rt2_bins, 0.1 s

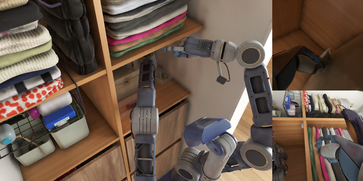R 369 -144 405, 83 5 -55, 34 74 58, 0, tips 28 65 79, 24 92 102, 4 34 53, -8 32 49. L 751 -65 159, 52 41 -75, -55 -50 -66, 0, tips 12 -31 104, 18 -44 106, 3 -42 104, -11 -44 102. Camera -35 292 804, 60 -39 -70, -58 -81 -5

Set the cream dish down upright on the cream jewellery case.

0 128 128 128 128 128 128 255 128 128 128 128 128 128 128 128 128 128 128 128 128 128 129 125 130 128 245 128 130 128 128 126 128 128 126 128 128 126 128
